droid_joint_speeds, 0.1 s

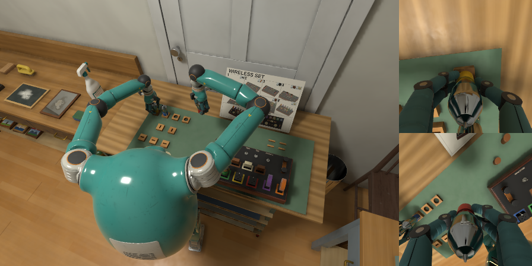R joints 92 64 -61 107 -81 98 26, 444 -188 234, -1 1 -100, -79 -61 0, 23, tips 0 -22 145, 12 18 147, -12 18 146. L joints 89 32 -80 54 -89 79 12, 598 127 50, -1 -1 -100, 89 -45 0, 27, tips 0 24 146, 12 -19 147, -12 -21 147. Torso joints 473. Base. Camera -306 -305 1118, 56 11 -82, 7 -99 -8

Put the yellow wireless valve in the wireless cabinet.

[0.00, 0.00, 0.00, 0.00, 0.00, 0.00, 0.00, 0.94, 0.000, 0.000, 0.000, 0.000, 0.000, 0.000, 0.000, 0.000, 0.000, 0.00, 0.00, 0.00, 0.00, 0.00, 0.00, 0.00, 0.92, 0.000, -0.051, -0.020, 0.000, 0.029, -0.009, 0.000, 0.043, -0.012, 0.000, 0.000, 0.000, 0.00]
